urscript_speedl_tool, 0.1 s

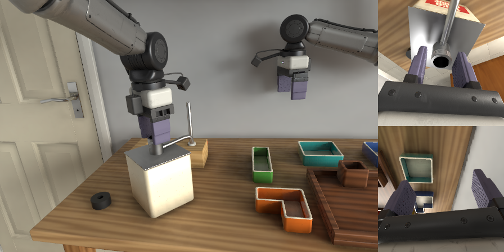R 287 178 748, 0 100 0, -2 0 100, 94. L -91 195 524, 0 100 0, 59 0 -81, 44. Base. Camera 361, -3 33 94, 100 8 0

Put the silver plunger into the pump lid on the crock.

speedl(in_tool([0.000, 0.000, 0.000, 0.00, 0.00, 0.00]), a=5) # right
rq_move(0) # right
speedl(in_tool([0.123, -0.069, -0.117, 0.01, 0.00, -0.40]), a=5) # left
rq_move(136) # left
set_base([0.000, 0.000, 0.00])
